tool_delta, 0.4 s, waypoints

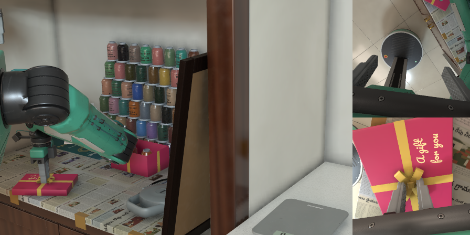R -471 742 1824, 0 100 0, 10 0 99, 18. L -554 233 1594, 0 100 0, 99 0 13, 110. Camera 775, -1 28 96, 100 3 0

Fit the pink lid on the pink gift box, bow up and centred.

R480512455501500500492 L501501500
